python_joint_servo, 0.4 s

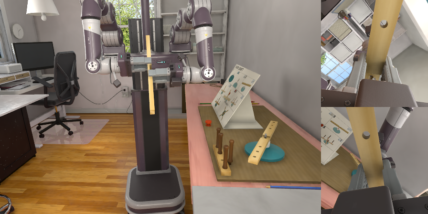R joints 6 48 17 107 -95 -91 -42, 412 -1 375, 1 100 0, 64 0 77, 29. L joints 6 66 4 96 -96 -92 144, 465 7 331, 0 -100 0, 64 0 77, 29. Torso joints 825. Base. Camera 1325 -11 472, -95 5 -30, 7 100 -4
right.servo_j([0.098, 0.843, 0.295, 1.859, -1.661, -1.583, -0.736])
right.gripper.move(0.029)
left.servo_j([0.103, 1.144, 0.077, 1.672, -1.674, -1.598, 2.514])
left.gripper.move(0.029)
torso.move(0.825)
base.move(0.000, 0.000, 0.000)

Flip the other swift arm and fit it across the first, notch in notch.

right.servo_j([0.097, 0.845, 0.295, 1.858, -1.661, -1.586, -0.737])
right.gripper.move(0.021)
left.servo_j([0.102, 1.145, 0.077, 1.672, -1.672, -1.602, 2.515])
left.gripper.move(0.021)
base.move(0.001, -0.029, 0.148)
